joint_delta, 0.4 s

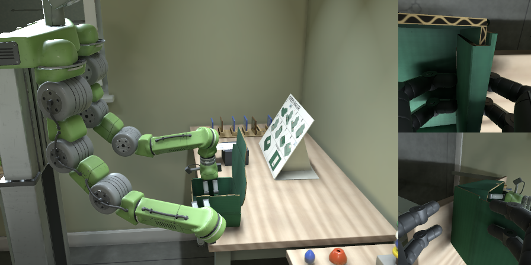R joints 28 -3 41 53 120 -152 -48, 459 -184 853, 0 87 -50, -12 50 86, 64, tips 18 -40 141, 18 40 142, -18 39 140, -18 -40 141. L joints -14 -2 39 65 34 -123 -36, 516 127 787, 7 13 -99, 1 99 13, 6, tips 18 7 124, 18 -16 124, -18 -16 124, -18 6 128. Torso joints 703. Base. Camera 373 -1387 1599, 6 94 -34, 100 -7 -2

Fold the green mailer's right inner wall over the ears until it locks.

R406538470532397620498501t500500501i500500500m500502501r500500500 L499508484487491512494494t500497500i500507498m500514496r500479487 T499
